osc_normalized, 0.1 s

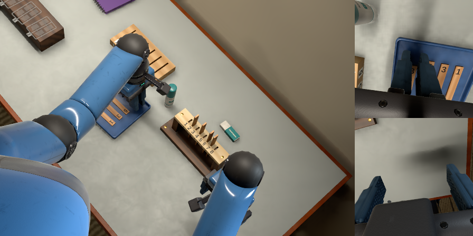R 519 6 939, 0 0 -100, 0 -100 0, 94. L 569 376 815, 2 -14 -99, -99 -13 0, 13. Camera 89 -141 2132, 36 28 -89, 77 -62 12

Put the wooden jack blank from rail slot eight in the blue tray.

[0.000, 0.000, 0.000, 0.000, 0.000, 0.000, -1.00, 0.006, -0.001, -0.026, -0.012, -0.008, 0.000, 0.52]
